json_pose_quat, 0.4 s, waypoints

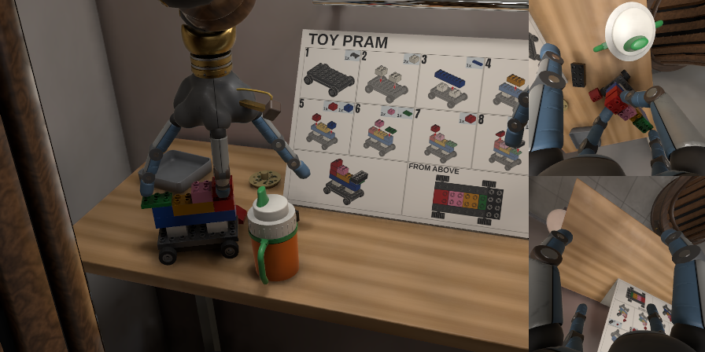R 603 -336 220, 0 0 -100, 0 100 0, 195, tips 0 -110 179, 109 0 179, 0 109 179, -109 0 179. L 459 178 117, -4 3 -100, -71 -70 1, 25, tips 0 22 178, 127 0 172, -1 -23 178, -115 0 177. Base. Camera -314 -594 716, 66 58 -48, 62 -78 -10
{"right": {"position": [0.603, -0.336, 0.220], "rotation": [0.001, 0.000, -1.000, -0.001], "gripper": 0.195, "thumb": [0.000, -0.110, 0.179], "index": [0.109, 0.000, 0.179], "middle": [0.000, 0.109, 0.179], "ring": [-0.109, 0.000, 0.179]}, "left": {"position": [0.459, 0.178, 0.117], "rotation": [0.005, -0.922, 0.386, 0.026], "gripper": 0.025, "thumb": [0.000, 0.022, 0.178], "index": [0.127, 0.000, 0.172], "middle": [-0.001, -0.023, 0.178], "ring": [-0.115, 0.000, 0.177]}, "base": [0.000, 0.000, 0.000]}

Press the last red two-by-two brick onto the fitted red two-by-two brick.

{"left": {"position": [0.459, 0.180, 0.112], "rotation": [0.005, -0.922, 0.385, 0.026], "gripper": 0.010, "thumb": [0.000, -0.002, 0.164], "index": [0.129, 0.000, 0.171], "middle": [0.001, 0.011, 0.156]}}
